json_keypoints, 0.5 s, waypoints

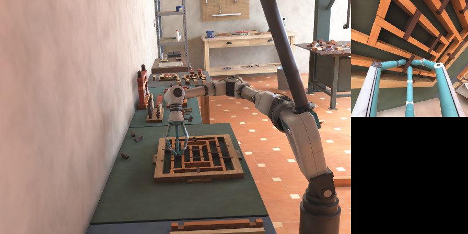R 600 -233 29, 1 46 -89, 1 89 46, 15, tips 0 -17 200, 11 7 199, -9 7 199. Base. Camera 548 1380 710, 3 -96 -29, -100 -1 -6
{"arm": {"points": [599.2, -288.6, 135.7, 600.0, -248.5, 21.2, 600.5, -217.4, 37.5], "thumb": [0.0, -17.2, 199.6], "index": [11.0, 7.2, 199.1], "middle": [-9.2, 6.8, 198.9]}, "base": [0.0, 0.0, 0.000]}

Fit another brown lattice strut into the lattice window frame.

{"arm": {"points": [599.2, -290.7, 149.3, 600.1, -253.8, 33.2, 600.7, -216.2, 52.9], "thumb": [0.0, -21.6, 199.8], "index": [15.6, 9.2, 199.1], "middle": [-14.8, 9.8, 199.0]}}
